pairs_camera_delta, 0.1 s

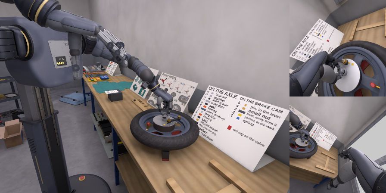R -109 -69 380, 23 89 39, 93 -32 18, 96, tips 15 -11 124, 21 103 125, 4 105 126, -13 105 122, -28 103 103. L 108 88 839, 2 94 33, -95 -9 29, 4, tips 16 -33 124, 16 -60 125, 6 -44 72, -10 -40 64, -21 -39 58. Base. Camera 523, 2 -94 -34

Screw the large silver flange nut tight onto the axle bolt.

R: position x=+0 y=+0 z=+0 thumb thumb_x=+0 thumb_y=+0 thumb_z=+0 index index_x=+0 index_y=+2 index_z=+0 middle middle_x=+1 middle_y=+0 middle_z=+0 ring ring_x=+0 ring_y=+1 ring_z=+0 little little_x=+0 little_y=+0 little_z=+0 | L: position x=+0 y=+0 z=+0 rotation rx=-1.0 ry=+21.9 rz=+7.8 grip=-4 thumb thumb_x=+1 thumb_y=-18 thumb_z=-6 index index_x=+2 index_y=+18 index_z=-7 middle middle_x=+0 middle_y=+0 middle_z=-3 ring ring_x=+0 ring_y=+0 ring_z=-3 little little_x=+1 little_y=-1 little_z=-3 | base forward=+0 left=+0 turn_left=+0.0
